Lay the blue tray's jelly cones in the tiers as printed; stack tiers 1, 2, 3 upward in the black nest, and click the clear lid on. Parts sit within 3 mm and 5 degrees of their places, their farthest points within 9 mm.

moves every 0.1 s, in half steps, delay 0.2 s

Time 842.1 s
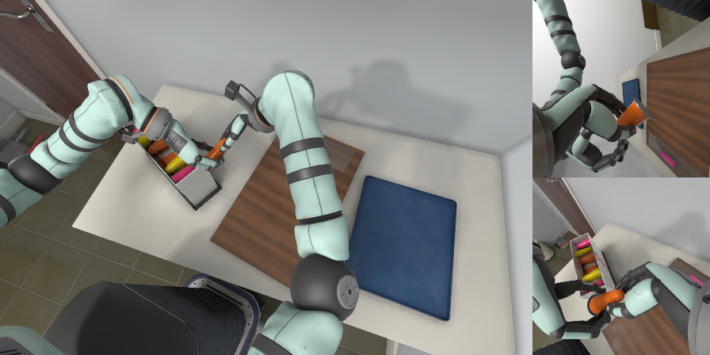C565 R469613324431559459496553585027t513520604i518559605m503559605e512594251 L463616320549580534444499583024t513480604i517443605m503444605e368612309

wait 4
R499496498
hold
hold
R498498497t500503500i500497500m500498500
R498500497t500505500i500495500m500496500
Ri500495500m500496500
Rt500504500i500495500m500495500
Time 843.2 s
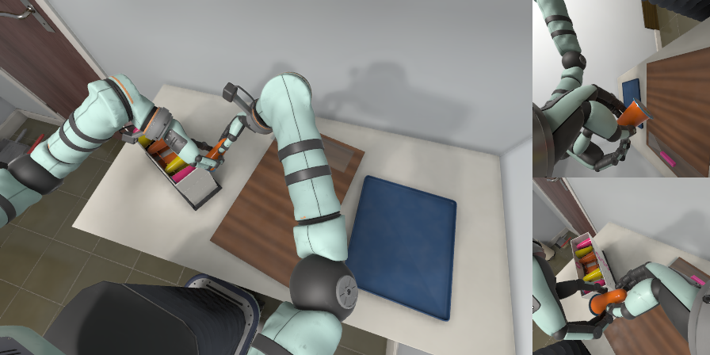C565 R469613324431559459496553584025t513521604i518558605m503558605e511594251 L463616320549580534444499583024t513480604i517443605m503444605e368612309

Rt500499500i500499500m500495500
Rt500501500i500499500m500501500
Rt500506499i500496499m500500499
Rt501511497i499493498m500499499
Rt501511497m500497499
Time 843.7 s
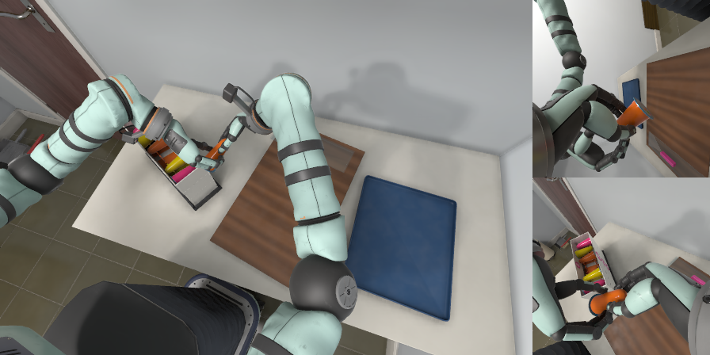C565 R469613324431559459496553584020t513522605i518555606m503555605e511594251 L463616320549580534445499583023t513480604i517443605m503444605e368612309

Rt501511497i499492498m500496499
hold
hold
hold
Rt502510497i500493498
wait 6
R498496497 Lt501493499i500505499m500501500
R498494497 L499494498t501500500i500501500m500501500
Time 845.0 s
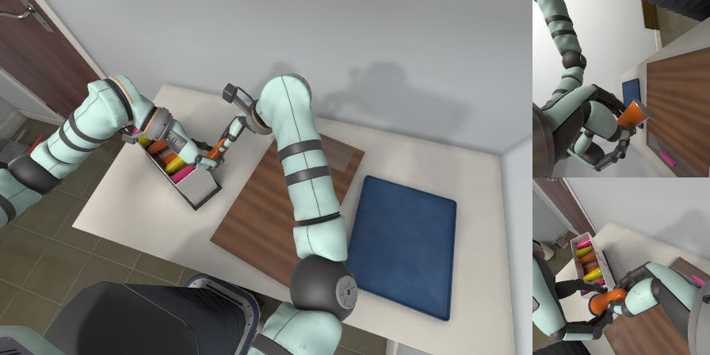C565 R469613324431559459496553584018t513524604i518554606m503554605e511594251 L463616320549580534444499583024t513480604i517443605m503444605e368612309

Lt500501500i500499500m500499500
Lt500502500i500498500m500498500
Lt499502500i500498500m500497500
Lt500503500i500498500m500497500
Lt500504500i500494500m500494500
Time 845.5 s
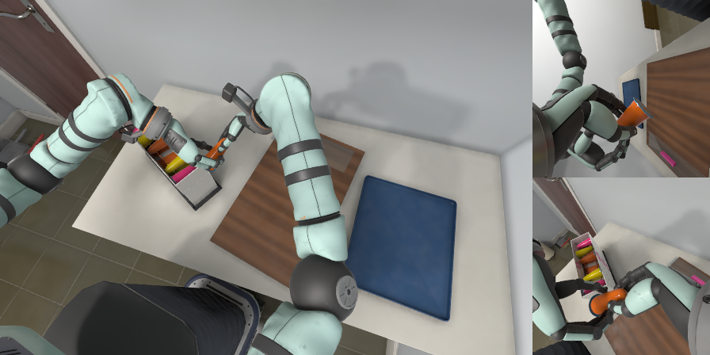C565 R469613324431559459496553585018t513524604i518555606m503554605e512594251 L463616320549580534444499583028t513482605i517441606m503442605e368612309

L500496496
L497494495i500497500
L493488493
L485476488
L480466484
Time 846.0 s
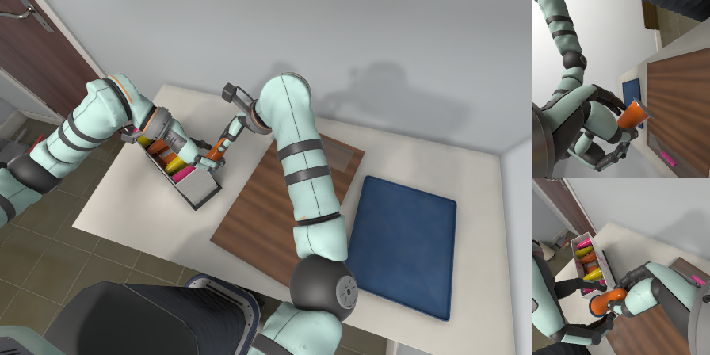C565 R469613324431559459496553584018t513524604i518555606m503554605e512594251 L462616320549580534444499583037t513485605i517435606m503436605e368612309

L479468485
L485476488
L490484492
hold
L499494498
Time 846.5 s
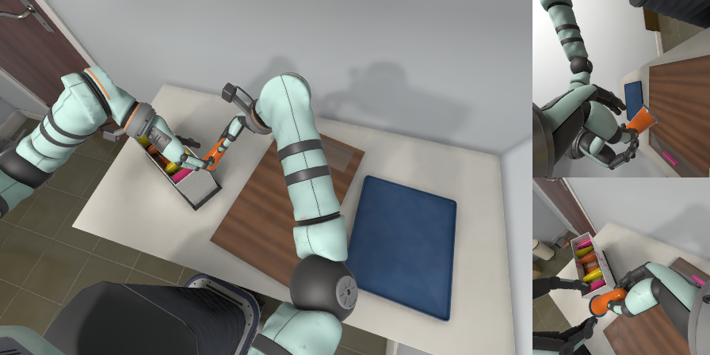C565 R468613324431559459496553584018t513524604i518555606m503554605e512594251 L458609317549580534444499583037t513486605i517436606m503436605e364608311

L501496497
hold
hold
R501490497 L498502489502502499500t500498500i500502500m500502500
R503482498 L499510479503504498500e502522489
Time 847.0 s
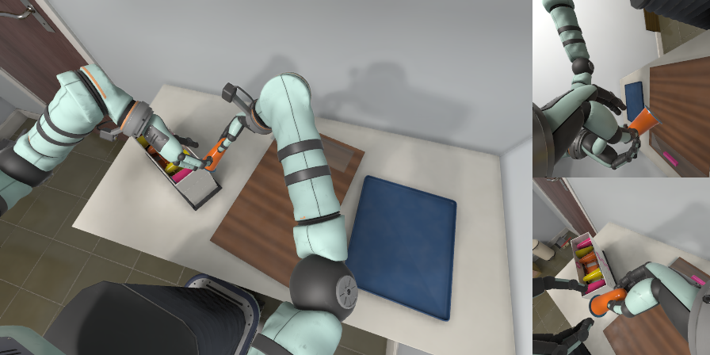C565 R468613324431559459496553584018t513524604i518555606m503554605e512594251 L458608317549580534444499583037t513486605i517436606m503436605e364608311

R518486502502502503500 L499524465507506496500
R535494506504502507500 L498536449510510493500
R548506507506502506500 L498546435512514492500
R553518509506504506500 L500552426512516492500
R542518506504504507500 L500554426513516491500
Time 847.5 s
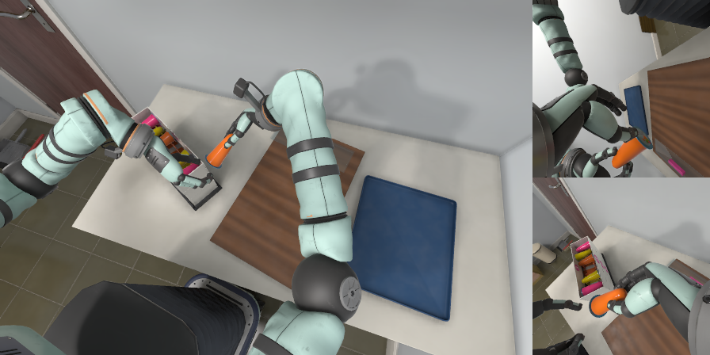C565 R475612326428558461495551586018t513524604i518555606m503554605e513593250 L458617306556575535451496587034t513484605i517437606m503438605e362618305

R527512504505502504500 L501550435513514491500e496554450
R513506501 L508534461510512493500e505538463
L517516489507510496500
R499498498 L524500515503506498500
L525490531502502499500
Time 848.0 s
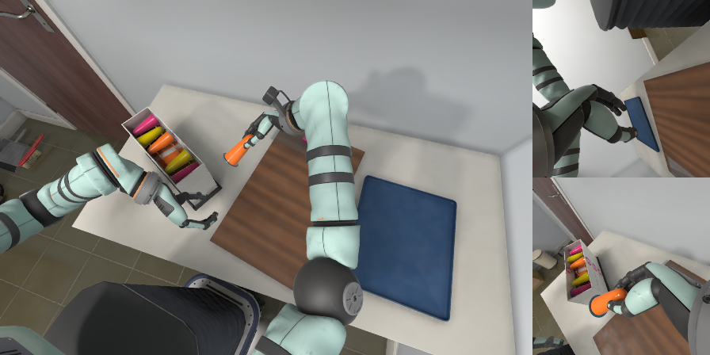C565 R482615328426557464495548588018t513524604i518555606m503554605e513594250 L460628293565567535462489592034t513484605i517437606m503438605e362629296

L520488530
L512488518
L505490508
hold
hold
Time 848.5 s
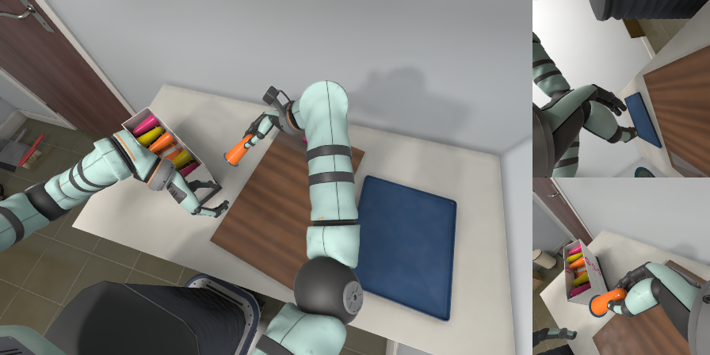C565 R482615328426557464495548588018t513524604i518555606m503554605e513594250 L465626300566567535462489592034t513484605i517437606m503438605e366626299

L499498498
hold
hold
R498496489503498501500 L500490500t500502500i501498500m500498500
R493494478508496497500 L500482504496496498500
R488494460515494493500e522534467 L504470509492492495500
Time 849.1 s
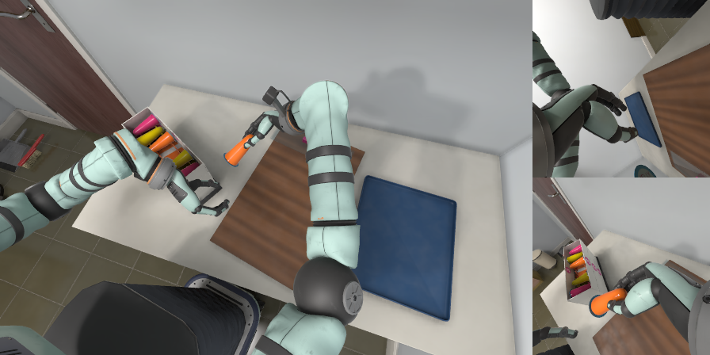C565 R482615327426557464494547588018t513524604i518555606m503554605e513595249 L465625300566567535462489592034t513484605i517437606m503437605e367626299

R485492443519490492500 L507460515490488495500
R483492440521488491500 L513464520488488496500
R483494444519490492500 L519474521489490498500e524494504
R488496460514492496500 L519488519492492498500e522500498
R492496477508494497500 L516500514496494498500
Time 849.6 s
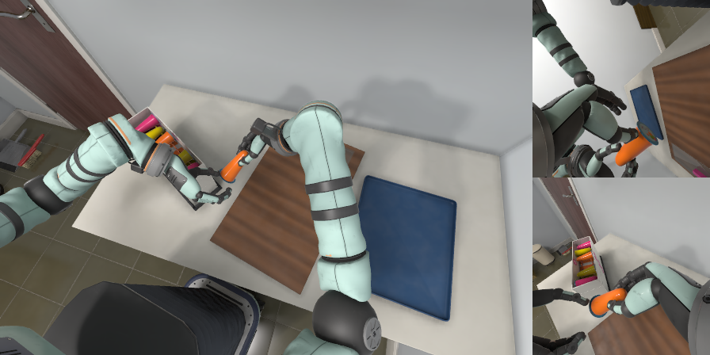C565 R479615314433568470490532594018t514524604i518555606m503554605e521604237 L468618305565568534454499589037t513485605i518436606m503436605e370623301

R495496489 L510502508
L505502504
hold
hold
hold
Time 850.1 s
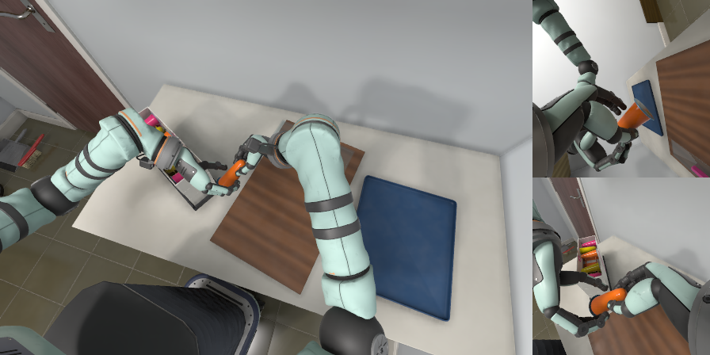C565 R478615311435570470488529595018t514524604i518555606m503554605e522606234 L471618307565568535451501587037t513485605i518436606m503436605e372623301

L499498498t500494500i500507499m500505500
L500498500
Lm500505500
Lt500495500i500504500m500505500
Lm500505500
Lt500496499i499501500m500500499
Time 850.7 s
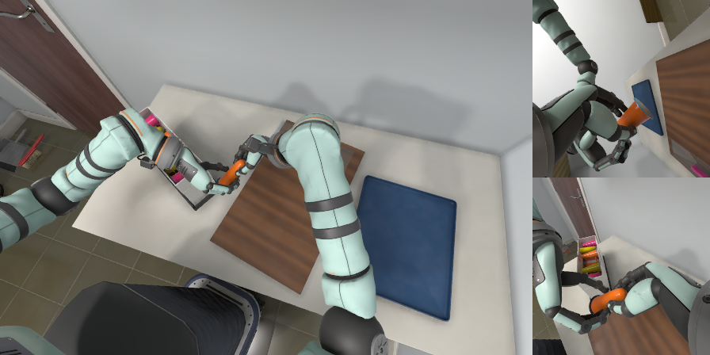C565 R478615311435570470488529595018t513524604i518555606m503554605e522606235 L472619308564568535451501587026t513480605i518442605m503441605e373623300

Rt501508498i500495498m500498499 Lt500492498i499504499m500500499
Rt500503500i500498500m500499500 L499496498t501489497i499507498m500501499
R499494498t500499500i500501500m500501500
Rt500499500i500501500m500502500 Lt500489497i500509498m500503500
Rt500498500i500502500m500502500
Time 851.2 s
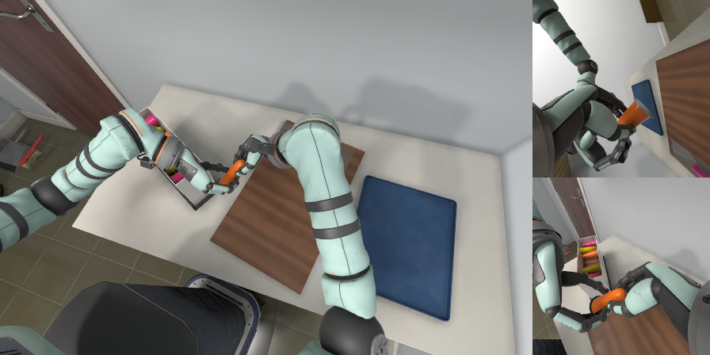C565 R478614311435570470488529595019t513523605i518555606m503555605e522605235 L472618308564568535451501587022t513477604i517443605m503443604e373623301

Rt500498500i500503500m500503500
Rt500495500i500507500m500506500 Lm500503499
R502492499t500493500i500508500m500508500
R508488502
R516480506t500496500 L496496500498500501500
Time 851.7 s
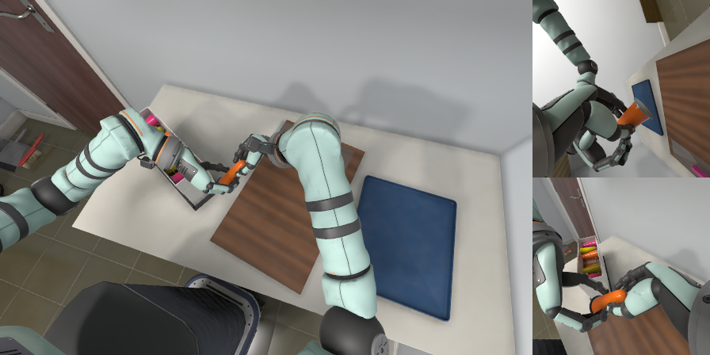C565 R478614311435570470488529595031t513518605i518562606m503561605e522605235 L472618308564568535451501587021t512477604i518443605m503444605e373623301

R523474506 L489498505497498502500
R527476504500502496500 L474502515493498507500
R526482500500504493500 L459506524487496513500
R523488495500506493500 L446510535482494516500
R521494491499506491500 L437514543480492520500
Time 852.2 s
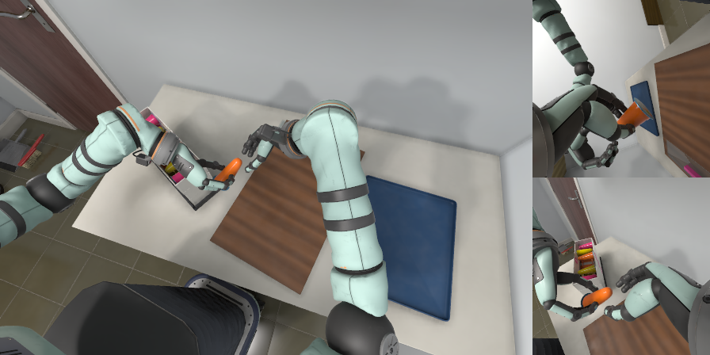C565 R485609313436571471490530595038t513515605i518565606m503564605e524600236 L466620311560574532449504586021t512477604i518443605m503444605e369621303

R520496490499506491500 L431516547479492523500
R518498488499506491500 L429516548477492524500e461474518
R520500487499506491500 L430516550476492522500
R518498488499506491500 L430516550476492522500t502489498
R520498490499506491500 L427516549477492524500
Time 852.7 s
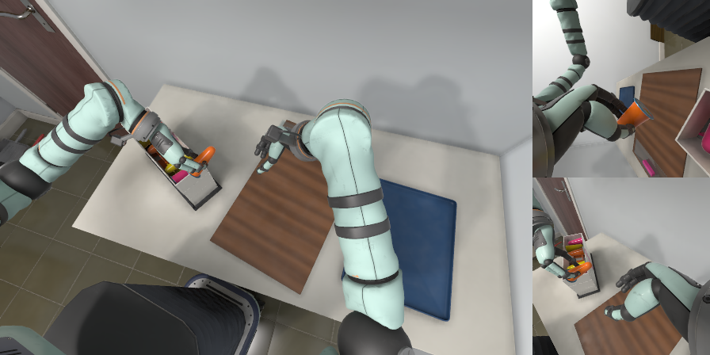C565 R491609311440576474499531595038t513515605i518565606m503564605e528598232 L447625324541589518442510581021t512477604i518443605m503444605e357614308

R518498488501506490500 L427518549477492524500
R518498488501506490500 L429518548477492524500
R518498488499506491500 L432516549479494523500
R517498489497506492500e504498495 L438516545481494522500
R515498490498504494500 L447512536483494518500
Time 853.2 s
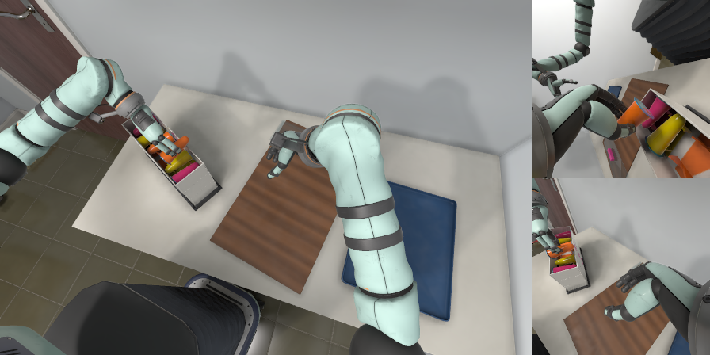C565 R497609308446581477507531595038t513515605i518565606m503564605e531596229 L427631337520598500434514574021t513477605i518443605m503444605e350605312

R510498493500502496500 L463508524489496512500
R506498494501502497500 L477502512494498509500
L489500505
R501496497 L496498500
hold
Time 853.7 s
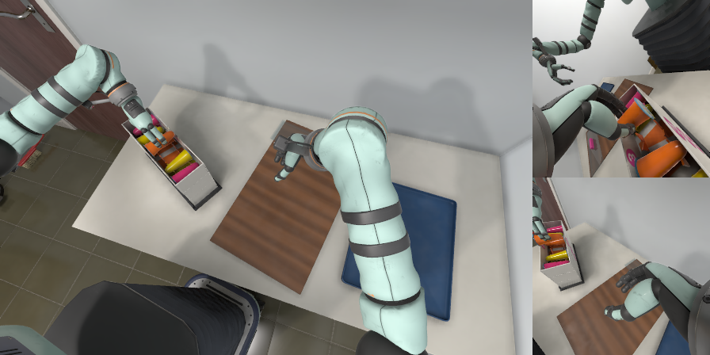C565 R499610307448583478511531594038t513515605i518565606m503564605e532596227 L418634344510599490430514570021t513477605i518443605m503444605e350600314

hold
hold
L501504497498498501500
L500514496
L498532497499500503500
L499546498499502503500
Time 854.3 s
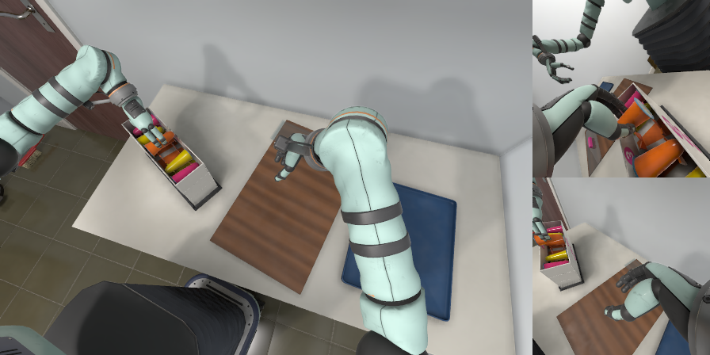C565 R499610307448583478511531594038t513515605i518565606m503564605e532596227 L418636344509599489429514569021t513477605i518443605m503444605e350601314

L499550498
L499544498498500501500
L501530497
L501516497
L499506498
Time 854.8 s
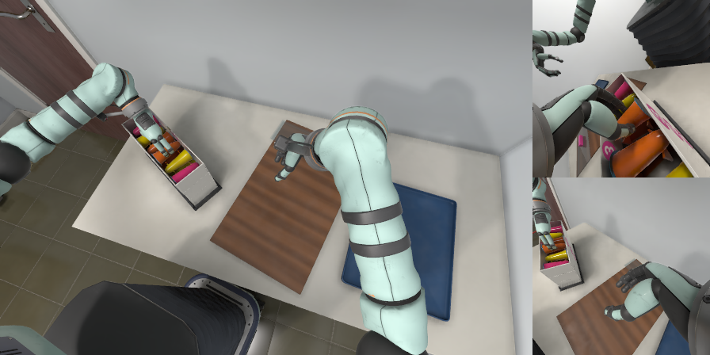C565 R499610307448583478511531594038t513515605i518565606m503564605e532596227 L418648344507599488430514570021t513477605i518443605m503444605e354606312

L498502497
hold
hold
L499498498
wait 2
Lt499507500i500496500m500496500
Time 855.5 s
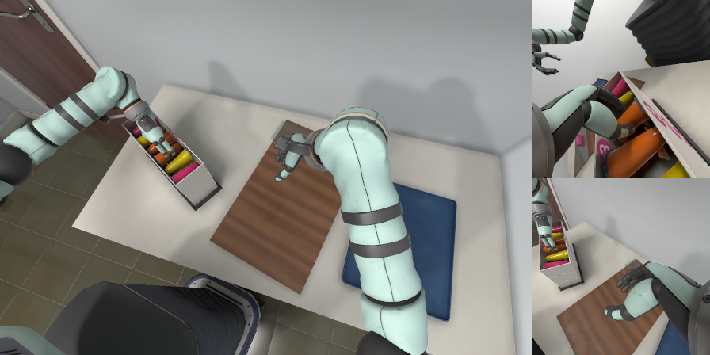C565 R499610307448583478511531594038t513515605i518565606m503564605e532596227 L418649344507599488430514570021t513477605i518443605m503444605e354607312

Lt499508500i500497500m500497499
Lt499508500m500497499
Lt499507500i500497500m500496500
Lt500501500m500496501
Li500499500
Lt501499500
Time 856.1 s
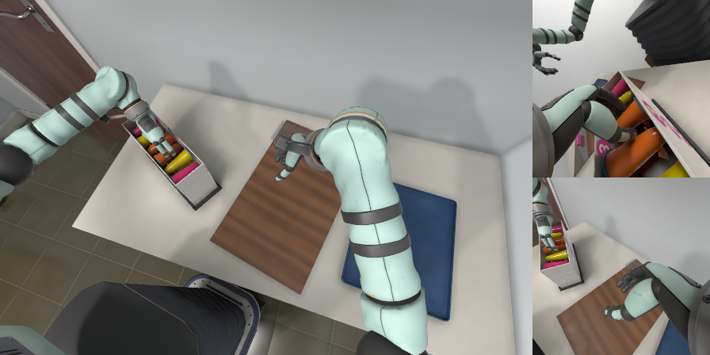C565 R499610307448583478511531594038t513515605i518565606m503564605e532596227 L418650344507599488430514570033t512485605i518439605m503439604e354607312

Lt501499500
Lt500499500
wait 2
Li500499500
L501496497
L499494498m500501501
L499484498
L497470499
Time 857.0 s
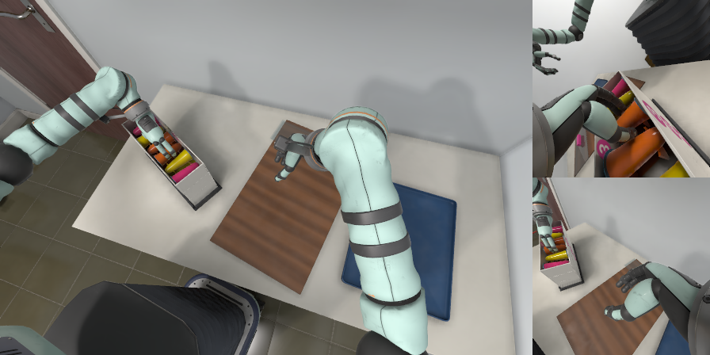C565 R499610307448583478511531594038t513515605i518565606m503564605e532596227 L418649344507599488430514570033t512483605i518438605m503437605e354606312

L496456500
L498438501
L498436501
L497446499
L499464498
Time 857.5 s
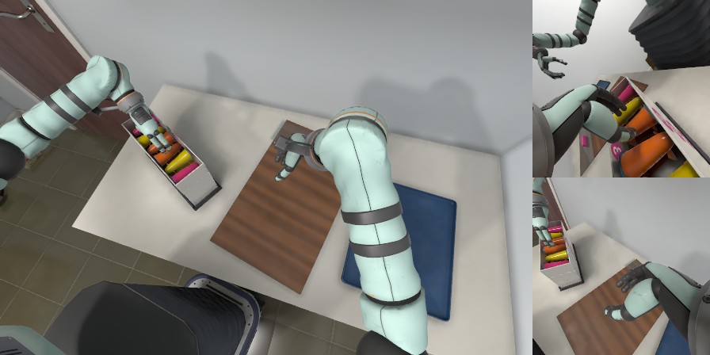C565 R499610307448583478511531594038t513515605i518565606m503564605e532596227 L417638345507599488430513570033t512483605i518438605m503438606e352601314

L501480497500500500500
L499490498
hold
hold
hold
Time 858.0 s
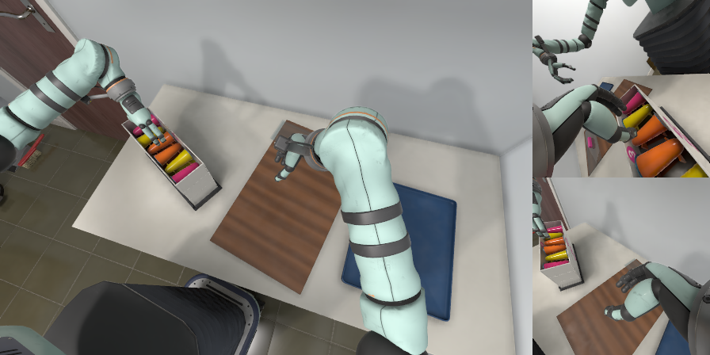C565 R499610307448583478511531594038t513515605i518565606m503564605e532596227 L417632345507599488430513570033t512483605i518438605m503438606e351598315

L492498503
L483498511
L469500525503500501500
L456504538504500502500
L447506544504500502500
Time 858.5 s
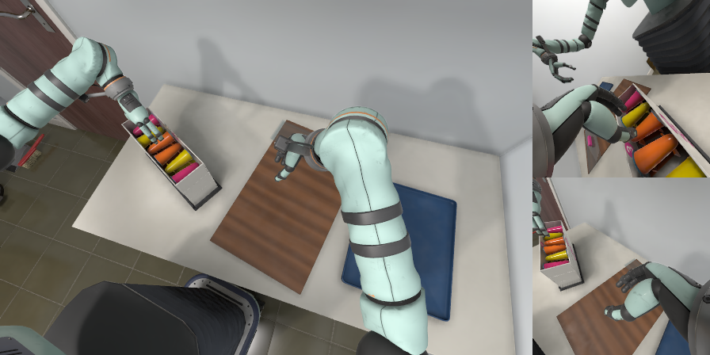C565 R499610307448583478511531594038t513515605i518565606m503564605e532596227 L413632348507599489429513570033t512483605i518438605m503438606e350597315

L447506544504500502500
L458508534504500502500
L474510522
L485508510503500501500
L494506502
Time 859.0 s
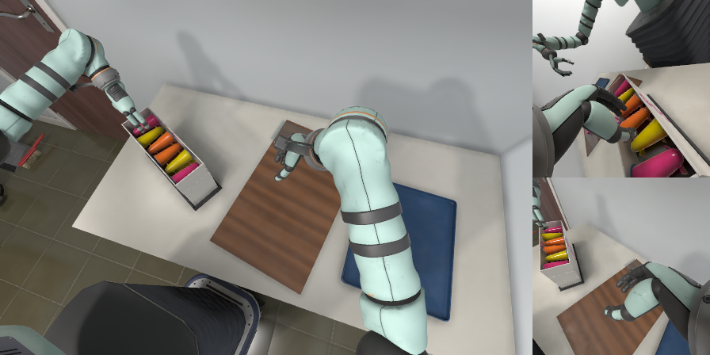C565 R499610307448583478511531594038t513515605i518565606m503564605e532596227 L402636359506599491429510570033t512483605i518438605m503438606e352594317

L499504498
L501502497
hold
hold
hold
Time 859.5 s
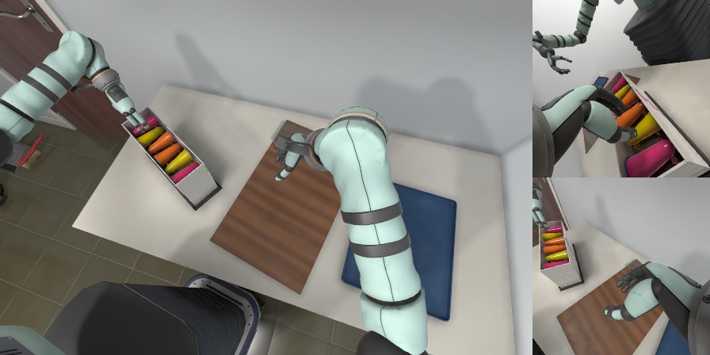C565 R499610307448583478511531594038t513515605i518565606m503564605e532596227 L401637360506600492429510570033t512483605i518438605m503438606e353595317

L501500497
L499506498
L499514498
L498522497
L498526497
L501526497
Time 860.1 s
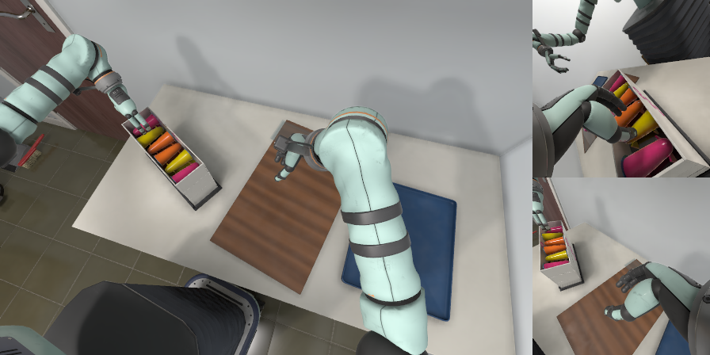C565 R499610307448583478511531594038t513515605i518565606m503564605e532596227 L401641360506600492429510570033t512483605i518438605m503438606e354596316

L501524494
L501522494
L500518496
L500514496
L500508496
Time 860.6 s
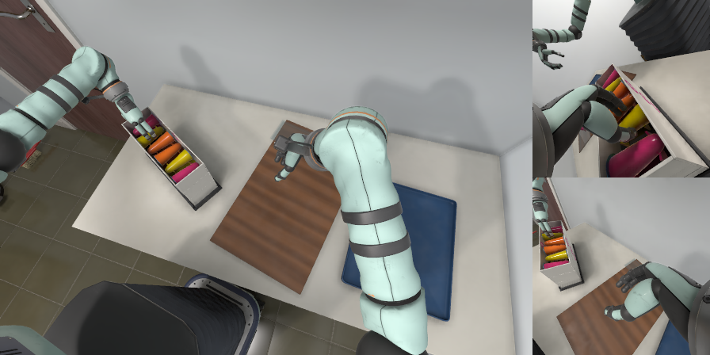C565 R499610307448583478511531594038t513515605i518565606m503564605e532596227 L401648360506600492429510570033t512483605i518438605m503438606e356599315

L500504496
hold
Lm500499499
hold
Lm501498499
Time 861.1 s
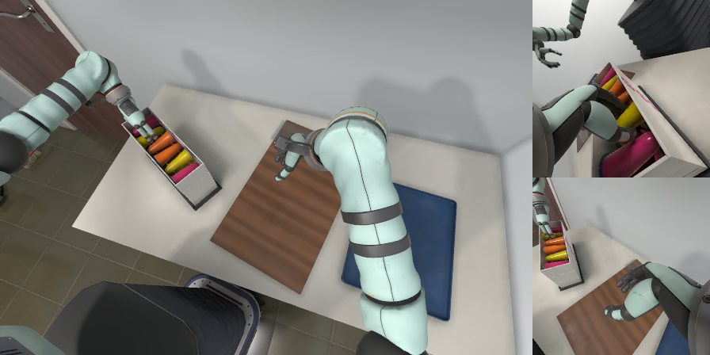C565 R499610307448583478511531594038t513515605i518565606m503564605e532596227 L401650360506600492429510570033t512483605i518438605m504438604e357600315

Lm501497500
Lm501497501
Lt501497500i500503500m500501501
L501498497t501494500i500505500m499504501
hold
L500498496t500495500i500505500m500505500
Lt500498500i500501500m500501500
Lt501493498i500504499m500501499
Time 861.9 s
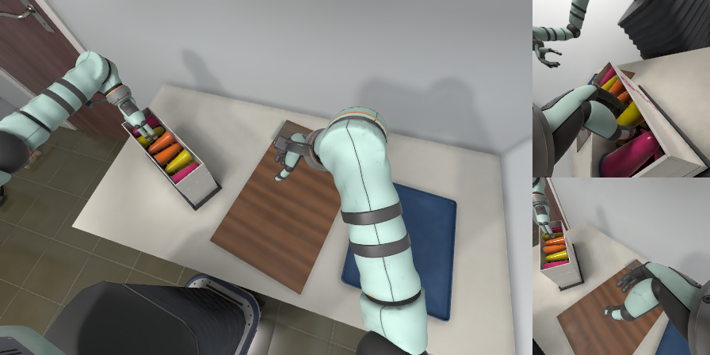C565 R499610307448583478511531594038t513515605i518565606m503564605e532596227 L401650360506600492429510570026t512480605i518442606m503441605e357600315

Lt501488497i499507498m500502499
Lt501487497
Lt501487497i500509498m500504499
L501496497
L501494497
L502492496
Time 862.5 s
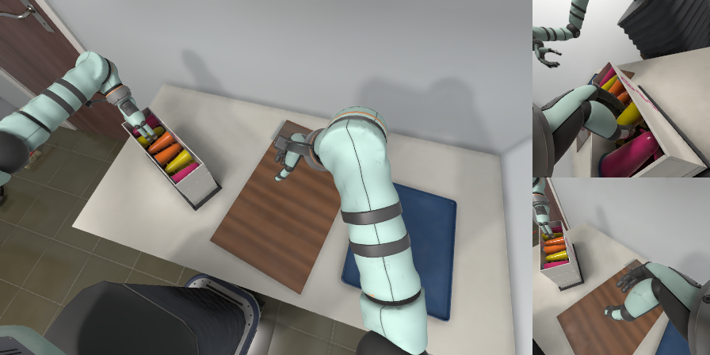C565 R499610307448583478511531594038t513515605i518565606m503564605e532596227 L401650360506600492429510570024t512479604i518442605m503442605e357600315

L501488497
L502486499
L502488499
L501490497
hold
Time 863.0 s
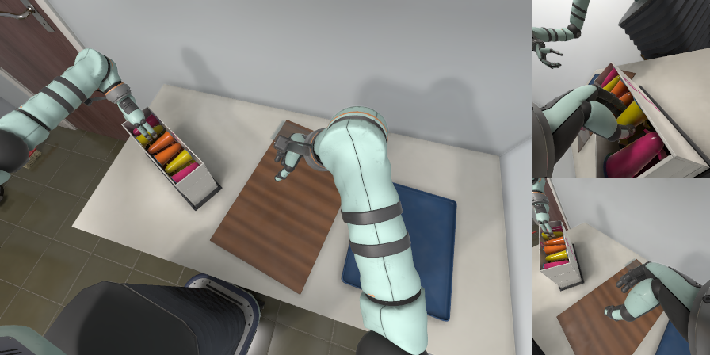C565 R499610307448583478511531594038t513515605i518565606m503564605e532596227 L402649360506600492429510570024t512479604i518442605m503442605e357599316

hold
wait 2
L500492496
L500486496
L498476497
L498464497
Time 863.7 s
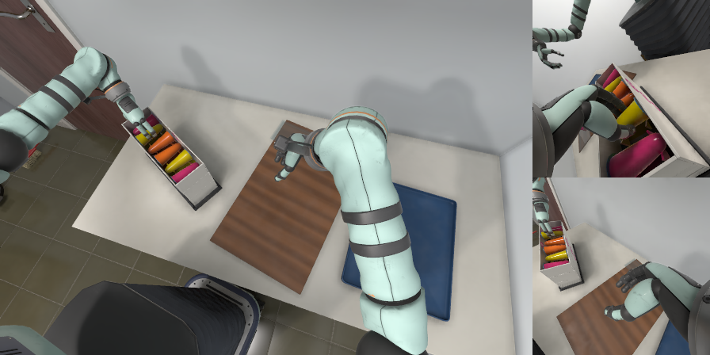C565 R499610307448583478511531594038t513515605i518565606m503564605e532596227 L402647360506600492429510570024t512479604i518442605m503442605e357598316

R496496500 L504446495
R491496508499498503500 L511434491503502498500
R484494520499498506500 L526434481506506491500
R475492528499498510500 L544442469507510486500t503487497m500503499
R469490537500496512500 L565456460511512481500
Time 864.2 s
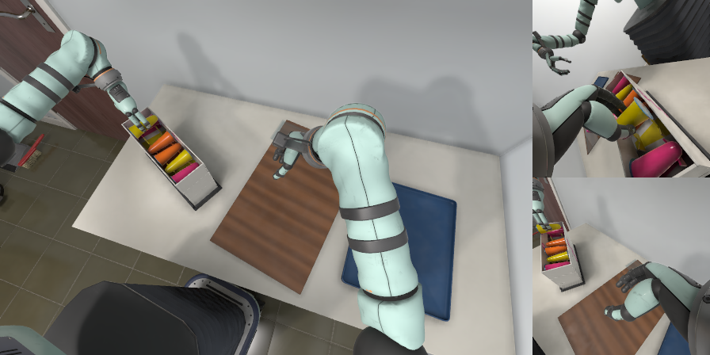C565 R497609310447582477509532594038t513515605i518565606m503564605e530595230 L405633358508600495431509572024t512479604i518442605m503442605e352594316

R467490541499496513500 L577466453515514476500
R467490541499496513500 L583472448516516473500
R467488541501496513500 L588474445517518470500
R467488541500496514500 L590476444517518470500
R467490541499496513500 L588476445518518472500
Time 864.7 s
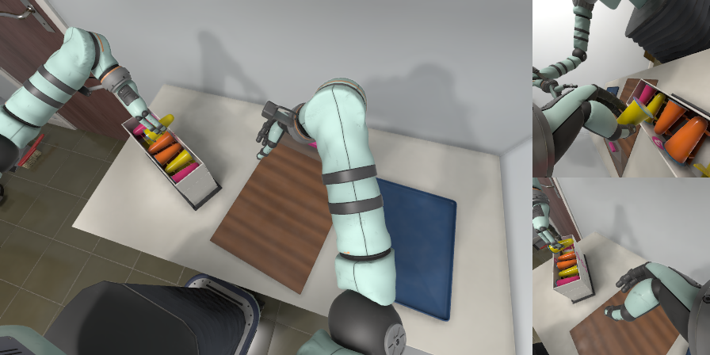C565 R488607321438574474501534594038t513515605i518565606m503564605e522594241 L427624346530595506444512582024t513478605i518442605m503442605e353600315

R465490542500496512500 L588476448518518472500
R467490541500498512500 L588478448518518472500
R469490537500498512500 L578480452515516476500t500488497i499509498
R474490529500498512500 L567480459513512480500
R481492519500498507500 L545484471509508485500
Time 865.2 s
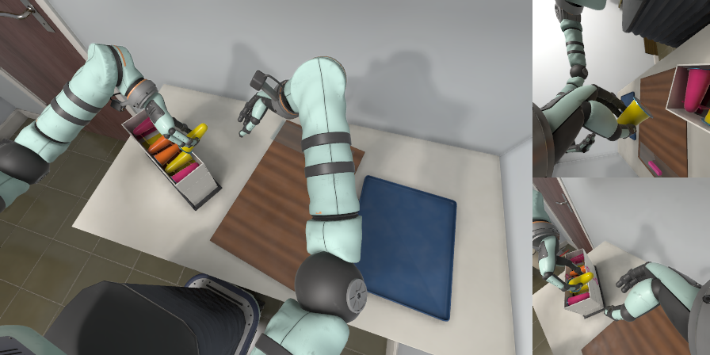C565 R479605333431566470493535593038t513515605i518565606m503565605e511589253 L451619333554583514462510592024t513478605i518442606m503442605e365608312

R488494510 L526490481505506490500
R494496502501500502500 L512494490
R496498498
L501498497
R501496497 L499498498502500499500
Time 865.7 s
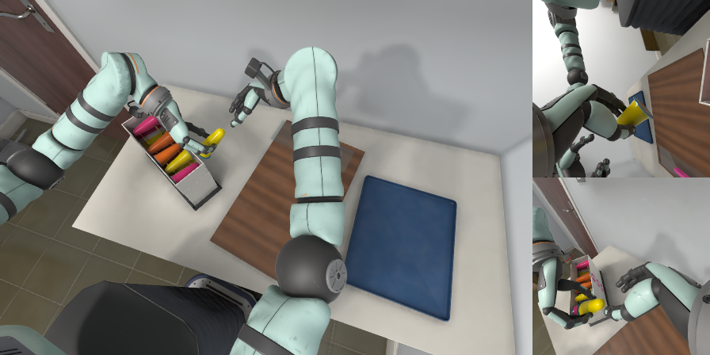C565 R476604337428562469490535593038t513515605i518565606m503565605e507587256 L459617329561578515467508594023t513478605i518442606m503442605e370610310

hold
hold
R493500493502502499500t500504500i500496500m500497500
R488506489t500505500i500494500m500495500
R480512484503502498500
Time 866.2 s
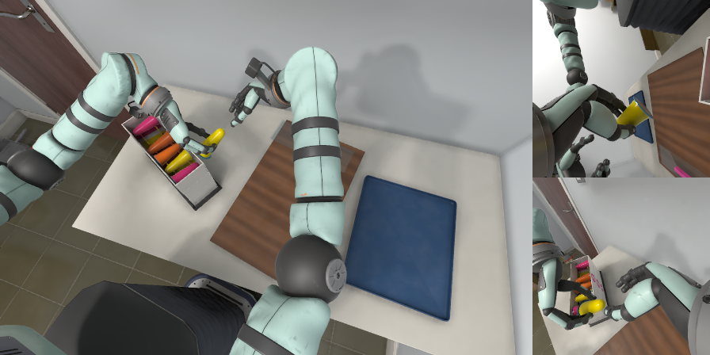C565 R476604336428563470491534593037t513515605i518564606m503564605e507588256 L459617329561578515467508594023t513478605i518442606m503442605e370610310

R471520481504504500500t500505499i499496499m500499500
R467524478504504500500t500501500i500499500m500499500
R465524480
R471518485i500501500
R480512491500500500500
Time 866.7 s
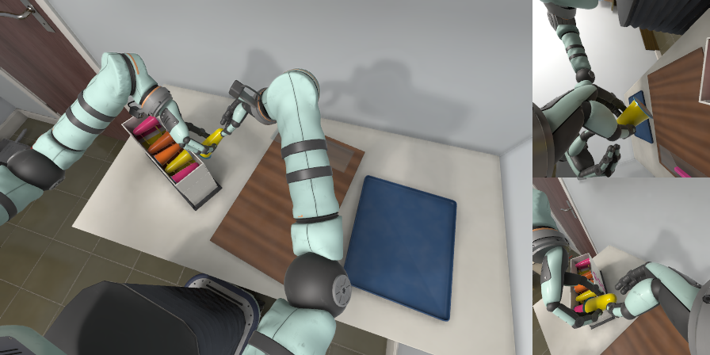C565 R468611332428565474494532595027t513520604i518559606m503560605e510597251 L459617329561578515467508594023t513478605i518442606m503442605e370610310

R490506495
R495502496
hold
hold
hold
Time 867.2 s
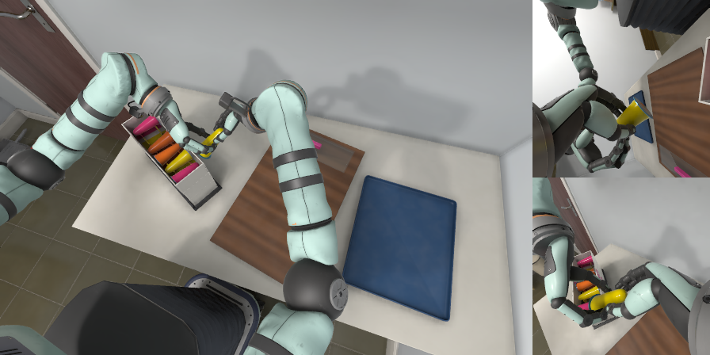C565 R466613331428564474494532595027t513519605i518559605m503560605e509599250 L459617329561578515467508594023t513478605i518442606m503442605e370610310

R500496496t500505500i500495500m500495500
hold
Rt500505500i500495500m500495500
Rt500504500i500499500m500495500
Rt500502499i500498499m500499499
Rt500507498i500495499m501498499
Rt500510497i500493498m501498498
Rt500508498i500494499
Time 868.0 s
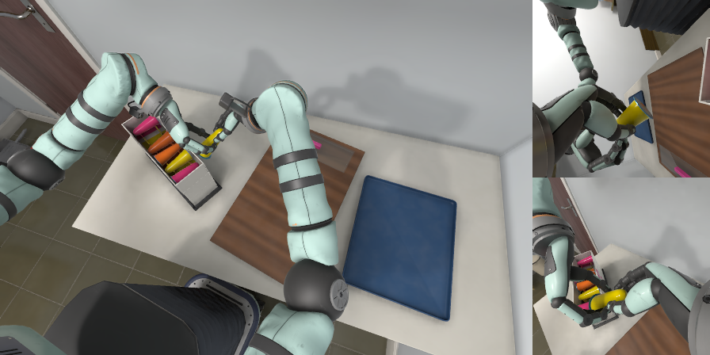C565 R466613331428565474494532595019t513523605i518555605m503555605e510599250 L459617329561578515467508594023t512478605i518442606m503442605e370610310

Rt500508498m500497499
hold
Rt501508498i499494498
hold
hold
hold
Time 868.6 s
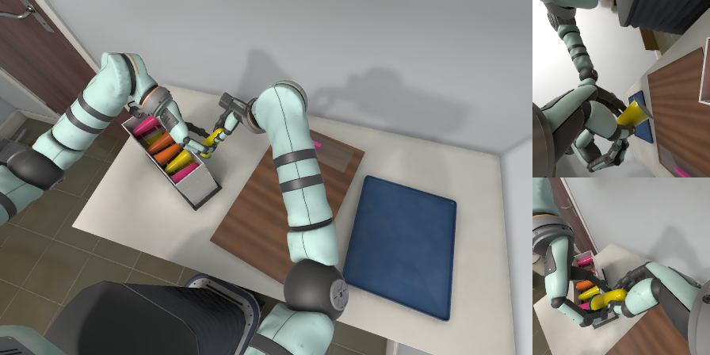C565 R466613331428564474494532595018t513524604i518554605m503555605e510599250 L459617329561578515467508594023t512478605i518442606m503442605e370610310

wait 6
Lt501494499i500505499m500501500
R498494497 L501494497t499500500i500501500m500501500
Lt500501500i500499500m500499500
Lt500502500i500498500m500498500
Lt500502500i500498500m500497500
Lt500503500i500497500m500497500
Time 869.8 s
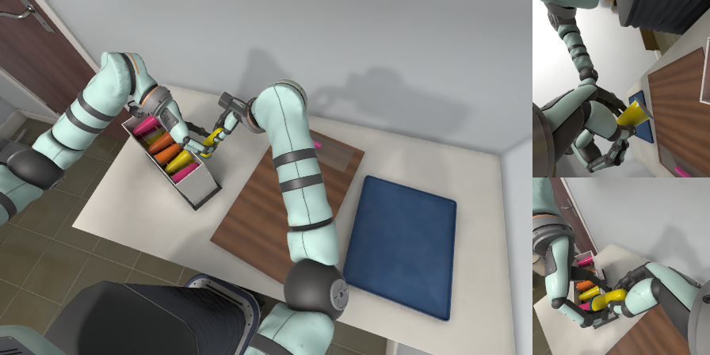C565 R465613331428565474494532595018t513524604i518554605m503555605e510599250 L459616329561578515467508594027t512480605i518440606m503441605e370610310

Lt500506500i500495500m500495500
L498496497
L495494496
L492488495t501501500
L481476493
